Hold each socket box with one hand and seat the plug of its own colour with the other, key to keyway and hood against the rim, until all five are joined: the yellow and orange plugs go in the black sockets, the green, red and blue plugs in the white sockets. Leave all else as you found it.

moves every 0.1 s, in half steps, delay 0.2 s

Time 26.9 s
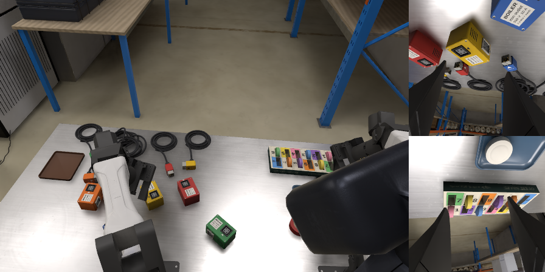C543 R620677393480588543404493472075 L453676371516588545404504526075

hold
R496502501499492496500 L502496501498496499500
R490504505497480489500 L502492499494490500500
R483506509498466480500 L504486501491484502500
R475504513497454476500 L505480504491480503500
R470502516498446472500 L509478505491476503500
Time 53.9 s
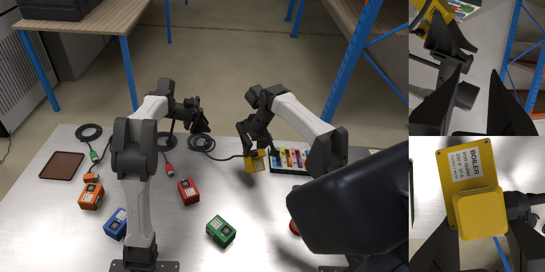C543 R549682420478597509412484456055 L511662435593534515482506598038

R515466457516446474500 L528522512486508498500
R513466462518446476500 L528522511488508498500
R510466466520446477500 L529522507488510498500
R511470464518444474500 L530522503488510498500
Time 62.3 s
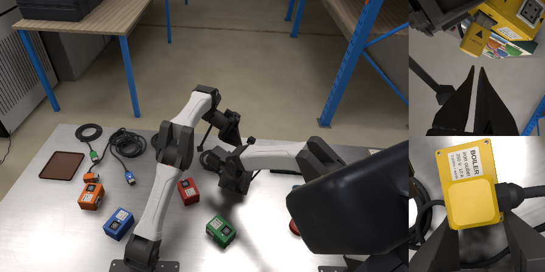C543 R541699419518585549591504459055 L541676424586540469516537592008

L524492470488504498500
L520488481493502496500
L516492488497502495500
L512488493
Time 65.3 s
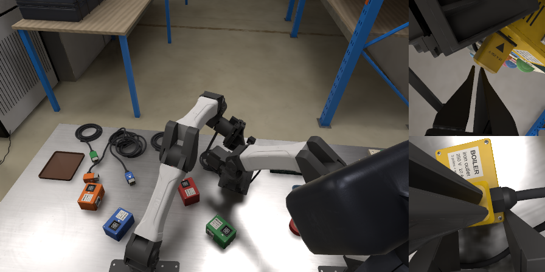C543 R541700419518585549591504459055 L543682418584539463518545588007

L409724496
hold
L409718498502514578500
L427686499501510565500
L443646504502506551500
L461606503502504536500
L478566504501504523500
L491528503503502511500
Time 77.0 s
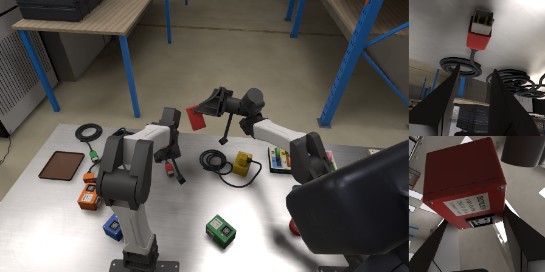C543 R497643439404471498520440423055 L472691418480581556407503463041

hold
hold
L495514503501498502500
L490532505
L491544510
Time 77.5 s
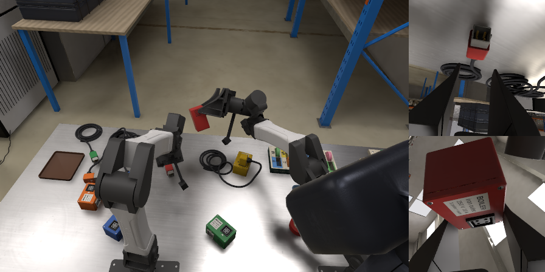C543 R499643439405471495522443421055 L473692417480580556407502463041

L491546510499500504500
L489544507
L490538505
L491530503499498502500
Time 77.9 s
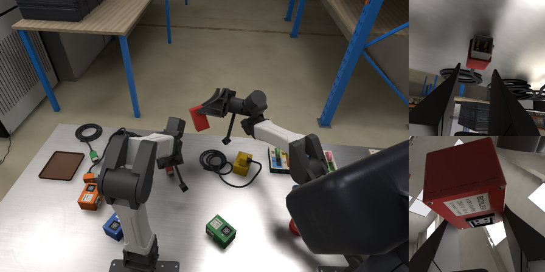C543 R499643439405471495522443421055 L472698419479580557407501463041

L491522502
L494516500
hold
hold
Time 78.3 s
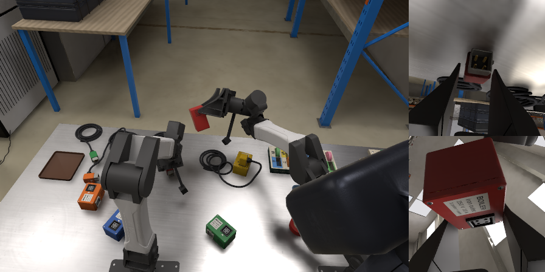C543 R499643439405471495522443421055 L472702420479579557407501463041

L494510498499500502460
hold
L492510498
hold
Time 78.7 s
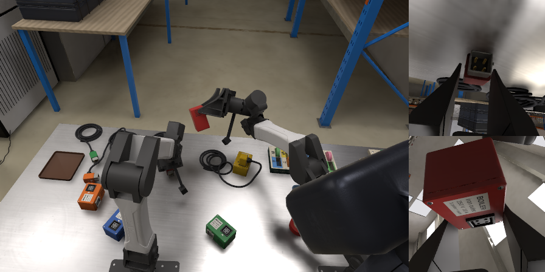C543 R499643439405471495522443421055 L472702420479579557407502463027

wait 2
R497496491505498504500 L497478503503498497500
R487502481505496504500 L500450508510496488500
R485504481507496506500 L497436503513494477500
R478506475507496506500 L496434499516492467500
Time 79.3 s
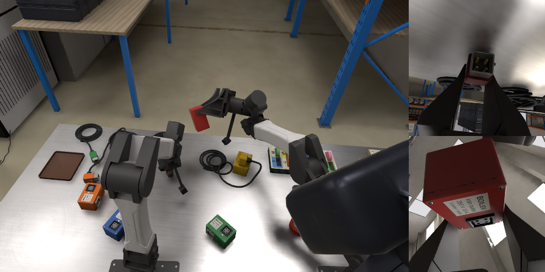C543 R498643437405470493523444420055 L471699420481580558408506462026

R474504469508496507500 L495436503521490456500
R474504469508496507500 L498446501523488451500
R475502472508496509500 L499458504522488446500
R478498475508498509500 L502464509522488446500
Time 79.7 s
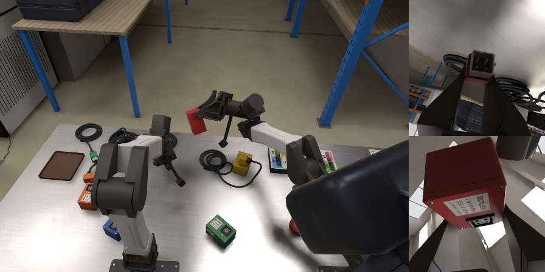C543 R494644433406469489527448419055 L471689420497576565415533459026

R480496475508498509500 L500470515523488444500
R480496477508500509500 L500472521521490444500
R478496475507500511500 L498470527520492446500
R478496475507498511500 L495470530520492446500
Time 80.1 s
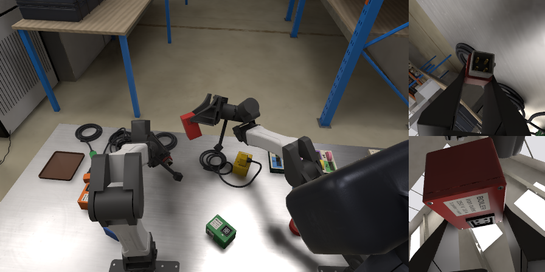C543 R490644428407467485530452418055 L471685422518565574437565458026

R478490475509498511500 L492482527517492444500
R478484475509498511500 L491488524513492443500
R479480473511500514500 L491488524511494443500
R479478473512500514500 L489484524510496445500
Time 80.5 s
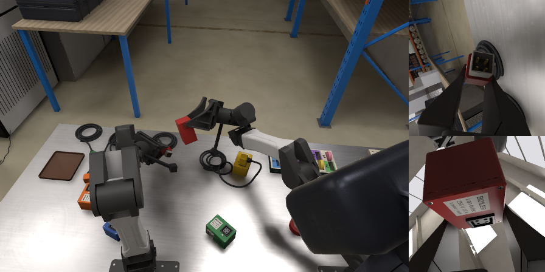C543 R486646423408465481534455418055 L470680427535546582469588464026

R479484473511500514500 L491476522510498445500
R478488475509498513500 L498468520510498445500
R480488475509498513500 L512458516511498451500
R480488475509500513500 L524452509511498457500
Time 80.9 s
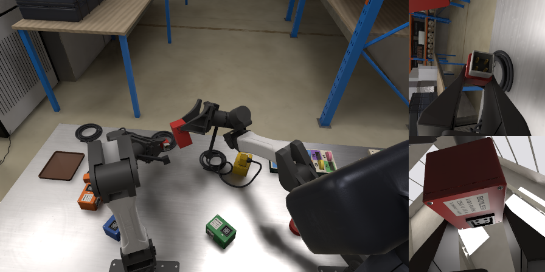C543 R483645418410462477538460417055 L469676432546525585505595469026

R482486476509500513500 L524448497511498470500
R484488478507500511500 L525452485510498480500
R486490483505500510500 L521464479
R489490488505502510500 L516468480507500496500
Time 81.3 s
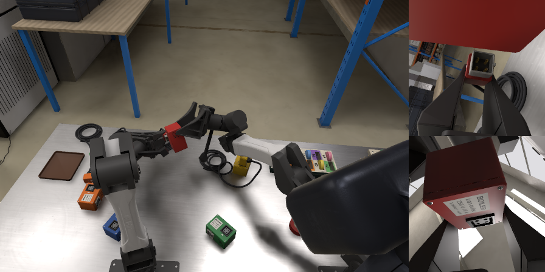C543 R479645413412461473541464416055 L472668433548511587527593474026

L510472488
hold
hold
hold
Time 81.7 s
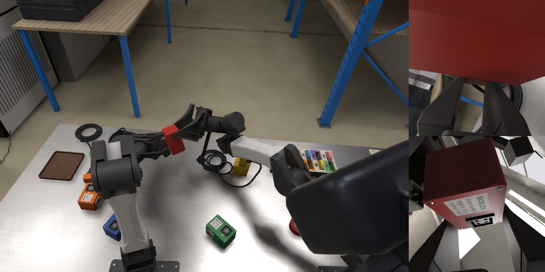C543 R478645412412461472542465416055 L474666430548509587529592474026

L505480491
L508478488508498502500
L508478486
L508480488
L505482489
hold
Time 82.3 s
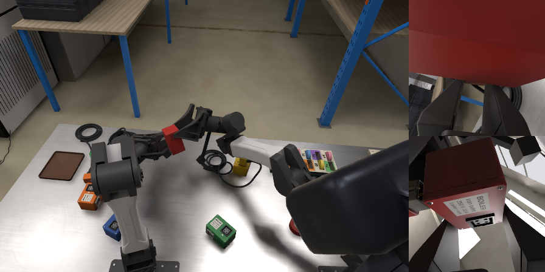C543 R478645412412461472542465416055 L475665428548509587529592475026

L504486495
hold
hold
hold
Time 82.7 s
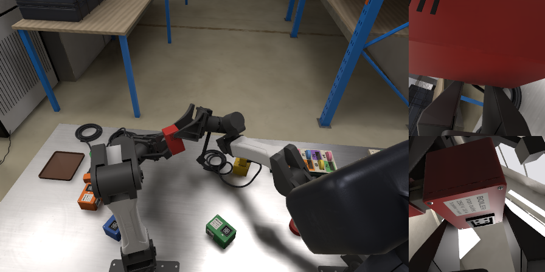C543 R478645412412461472542465416055 L475664427548509587529593475026

L506494493501502496500
L507498490497504491500
L508494488
R498486501503504509500 L510488488
R502482513503510511500 L516492482502510501500
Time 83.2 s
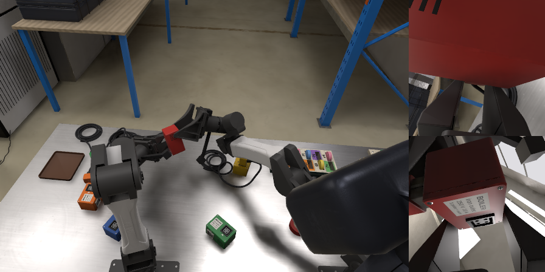C543 R478645412412461472542465416055 L475665426549509587532590472026

R505480525504514514500 L525492474502516501500
R497500518500510508500 L525476478509514498500
R495514515497508503500 L520460483518510497500
R503508526499510504500 L517464484515512500500
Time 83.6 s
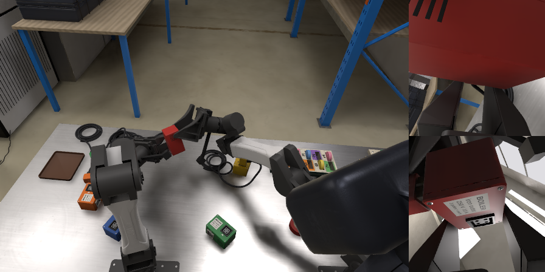C543 R478646412412460473542465416055 L476665426550510586532590471026

R507500533500514506500 L520472483509514505500
R500498527500512508500 L529476479508518500500
R495498524 L539476474512522495500
R500506542498518508500 L546472466514528496500
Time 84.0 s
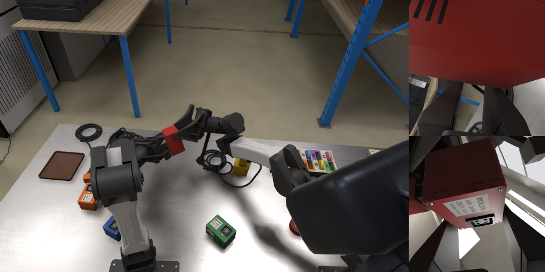C543 R478646412412460473542465416055 L476665425549511587532590471026

R505520560494524505500 L552474459513534500500
R506522562494524505500 L552474459
L552474459
R506522562
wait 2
R512538591493536504500 L571468438515550500500
R520558623489546503500 L590462416518564501500
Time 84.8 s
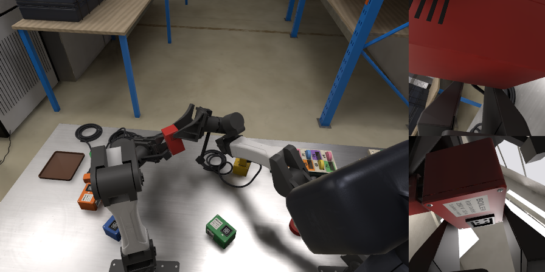C543 R479646413412460473542466416055 L476664425549509587533591473026

R526574650487556500500 L604456396523578501500
R536592680486566498500 L619448373525592499500
R548614709485576495500 L633444348529606500500
R558632732483586495500 L644440326533618502500
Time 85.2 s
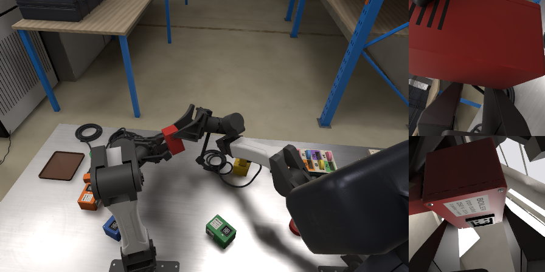C543 R479647415412460476539465415055 L477664424551509585531591472026

R561636735481586494500 L645440322533620502500
L642440325533618502500
R560634731
hold
hold
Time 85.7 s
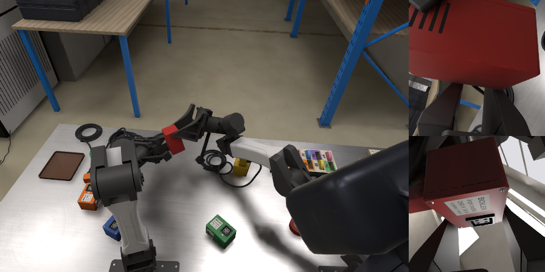C543 R479647415411460476538466414055 L478664424553509584530591472026

R553614708483576495500 L629444347531606501500
R544596682484566497500 L617448368527592500500
R533576654487556500500 L602454391525576501500
R523556624489546501500 L584458415521562500500
R516538593491534502500 L567464437516548501500
R511522562494524505500 L548470458513532500500
R505504531496512505500 L525478478508518500500
R501490502501502504500 L505486497504504499500
R498478479503496505500 L487492509502492501500
R497470460505490506500 L473498519500484500500
R501468463505490506500 L475498520498484499500
R500466465
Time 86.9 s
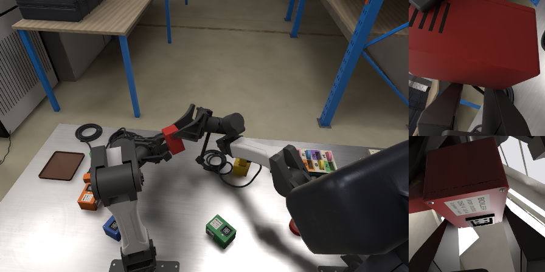C543 R478646413413459474541467415055 L476665425549509587531591472026

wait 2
R503476484503496503500 L491490508502494499500
R504484501501502502500 L506486500504502499522
R505484504 L507484498504504499500
R504480501503502505500
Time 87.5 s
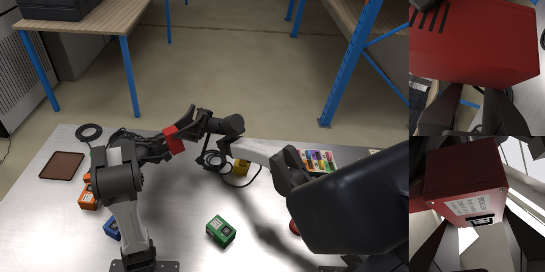C543 R478647413412459474541466415055 L476665425550509586531591473037

hold
L498488499
L478498496500500500500
L456508493499500502500
L436510491501496511500
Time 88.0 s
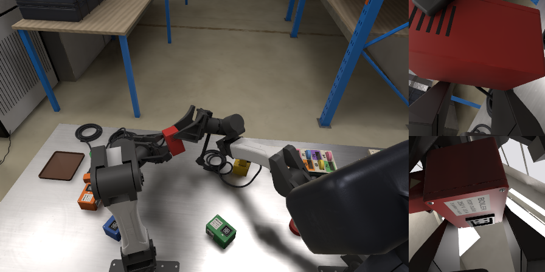C543 R478647413412460474540466415055 L475665424550509586531591472048

R501476502503504505500 L429506491502494520500
R493464504506512500500 L434508497503490532500
R489452509510522495500 L439506503503488545500
R493440508517530484500 L445504502502488555500
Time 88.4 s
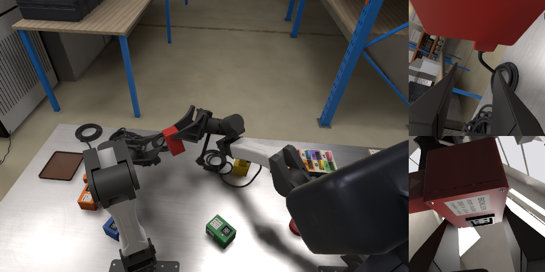C543 R477648414411462476538465414055 L462669423544515589520594473048

R504434499528534477500 L449506497499490560500
R523446486536532471500 L452510486494494561500
R537470474539524468500 L453512476490498560500
R548500464538516463500 L456514464486502561500
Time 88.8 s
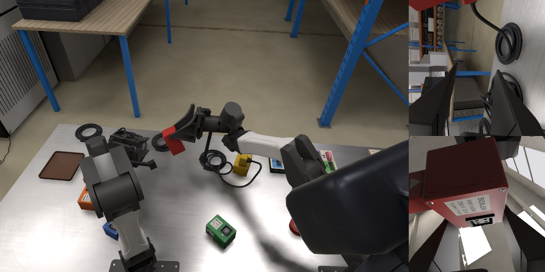C543 R478649415402485491514469406055 L453672422530531590485595472048

R559526457537510461500 L459516456484506560500
R566540453535502460500 L460514446483510557500
R569542450535496460500 L460516438479514556500
R569536452534488462500 L464514431478518554500
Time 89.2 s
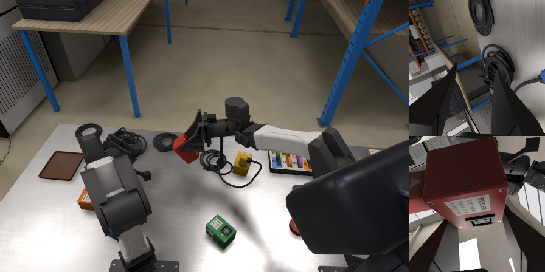C543 R489660407402517496501485401055 L446677413518551584448578464048

R567530451534484464500 L468514426476522551500
R569530450532478464500 L470514420475526549500
R570530446529472465500 L473514417474530546500
R570530448527466466500 L475512415472534544500
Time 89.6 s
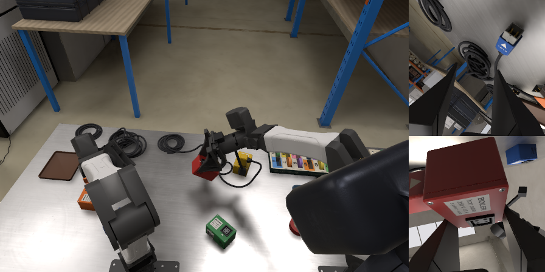C543 R503675397412548491510500401055 L440682399510569572421549464048

R570530448525462466500 L478512412471536539500
R566524453522460469500 L480508413471538535500
R564518454517456472500 L482504413469542533527
R562510454512454474500 L485500416471544529500
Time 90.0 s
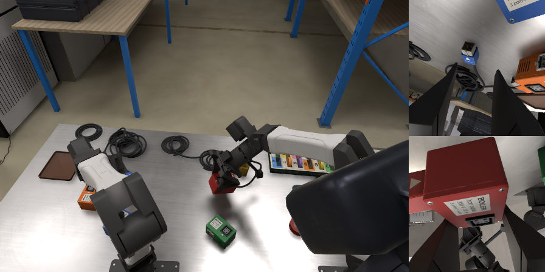C543 R518686386432570478536505407055 L437687382506584554404520480048

R559508455509454476500 L489498417472546525500
R552514459506458479500 L493496419471548521500
R546524466501464484500 L494494421472550517500
R530534478499476489500 L494490429475546513500
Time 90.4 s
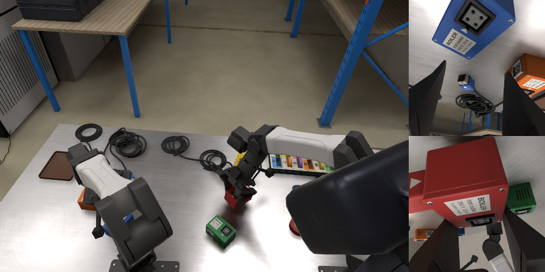C543 R531691376456582464563499422055 L435688365506594534401503510075

R517544486500486494500 L495488440478540510500
R511542491500492494500 L497490453484532506500
R506534493499496496520 L497490468489524503500
L497492482494514505500
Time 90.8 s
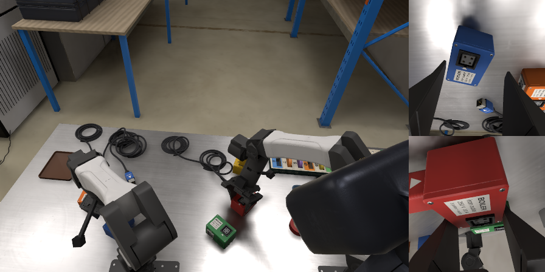C543 R535697374463584460571497429055 L435687353509598517407502537075

R501514496 L496492493
hold
hold
hold
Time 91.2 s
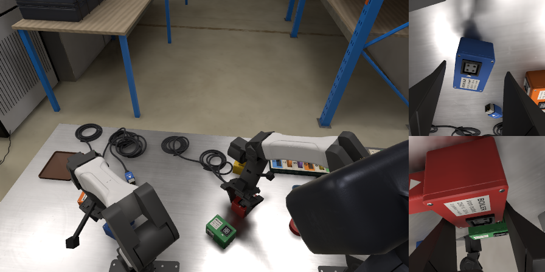C543 R535698374464584459571496430075 L435687351508599514409502542075

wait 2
L501514496498500499500
L502534499496500499500
L503546497
L505548497
L504542499
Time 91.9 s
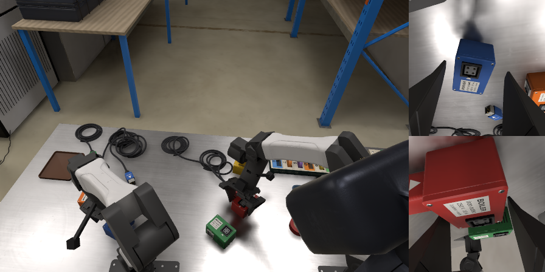C543 R535698374464584459571496430075 L435691352509599514409502542075

L502536499
L502526501
L502518499
L501512498
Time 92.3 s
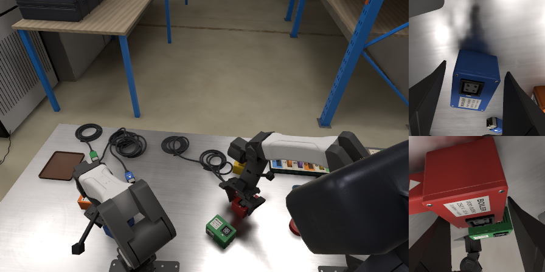C543 R535698374464584459571496430075 L436697352509599514409503542075

hold
hold
L501506498496500499460
L501506498498500499460
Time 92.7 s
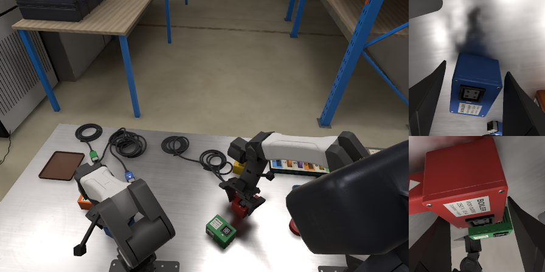C543 R535698374464584459571496430075 L436699352509599514410503542075

L498504499498500501460
L499504498498500501490
L499504498498500501490
L500504500498500501490
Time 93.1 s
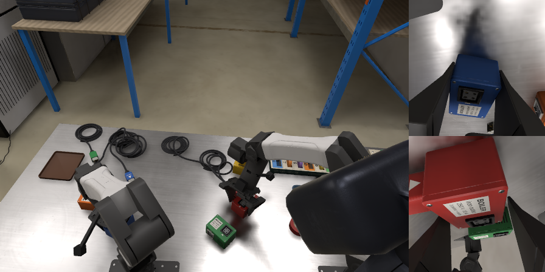C543 R535698374464584459571496430075 L436699352509599513409503542055

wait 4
L501480504499502502500
L505458512501506502500
L514442523503514503500
L526438533505522504500
L543444538506530502500
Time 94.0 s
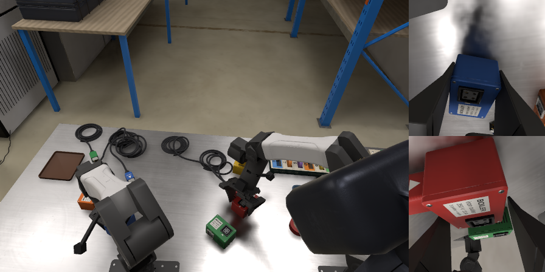C543 R535698374464584459571496430075 L438695352511599512411505545055

L554454537504536501500
L559464534501538498500
L560470530499538498500
L560474530499538498500
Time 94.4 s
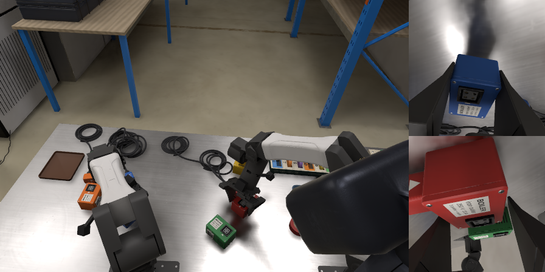C543 R535698374464584459571496430075 L447687359513599510423504564055

L559480532501538498500
L557486538502540499500
L558492542504542499500
L560500549505540497500
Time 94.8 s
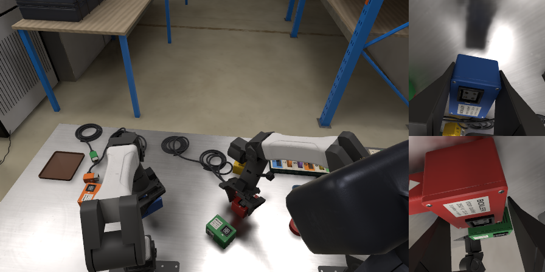C543 R535698374464584459571496430075 L458683365517598506443505582055

L563506554505540497500
L566516559505542497500
L568524558505542497500
L571532555505540497500
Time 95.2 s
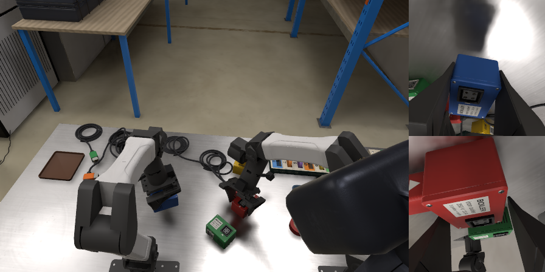C543 R535698374464584459571496430075 L469685372518598500468505595055

L569538548505536497500
L555544533503528497500
L536546519501518498500
L522542509501512498500
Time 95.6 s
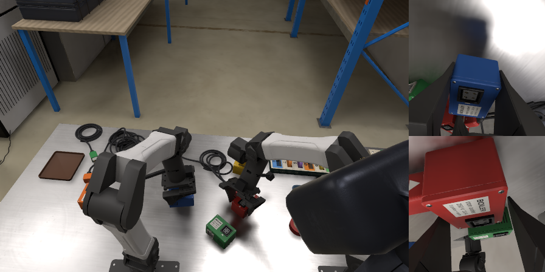C543 R535698374464584459571496430075 L481692380518598496493505600055

L512534502498508499520
L507520498
hold
hold
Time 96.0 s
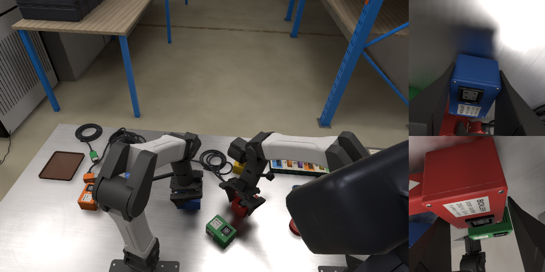C543 R535698374464584459571496430075 L484699382517598495499505600066

hold
hold
R503492505502498501500 L499480502501502498500
R503474511504500501500 L496454505501498498500
R502458513 L491430510502492501500
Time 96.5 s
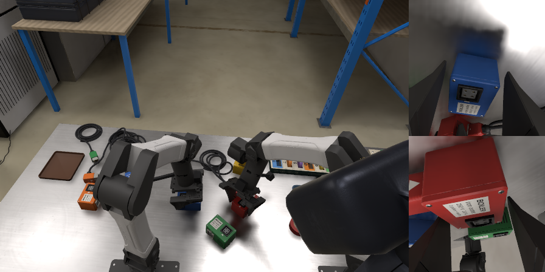C543 R536698374464584459571496430075 L484698382517598495499505600075

R502448520506502502500 L481424515504482501500
R502448521504504499500 L471444519499470504500
R498452520505508497500 L463470520494458507500
R487458515504510495500 L456490522489448509500
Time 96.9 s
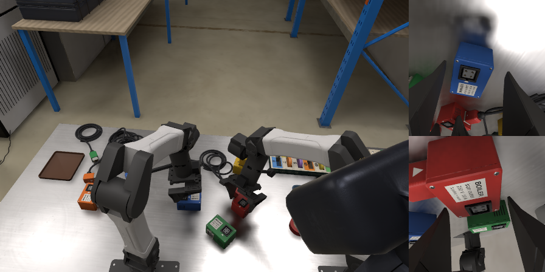C543 R536692375465584459570495429075 L481687384517599496489506599075

R478466510504512493500 L451502525489442509500
R466474511506516493500 L449506524489440509500
R453486509507520492500 L449506522489440509500
R448494507505524491500 L451506525489438509500
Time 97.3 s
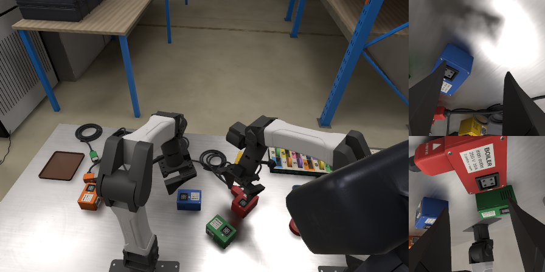C543 R532684378463586465564497423075 L473686388514599495453511588075

R441498507506526493500 L451506523489438509500
R439496507506526495500 L451504523489438509500
R436496506506528495500 L451504523489440509500
R433500507507530498500 L451504525489440509500
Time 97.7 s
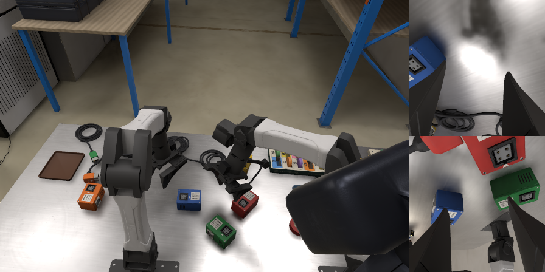C543 R522682379462589474550496413075 L464688393511599494421512560075

R431504507506530500500 L451506525489438509466
R434508505504528501500 L451506525489440509500
R433510507503530503500 L451506525489440509500
R433512507503530505500 L448506526489438509500
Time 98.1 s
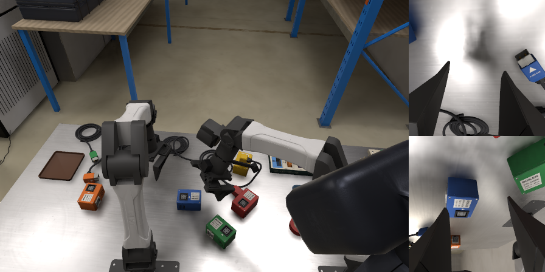C543 R510682379459590484532498405075 L455688398509599492403510523044

R433514507503530505500 L448508526487438509500
R433518507502530507500 L446508526487440509500
R435520508502530507500 L448510522489440509500
R439520507500528506500 L451510519489444509500
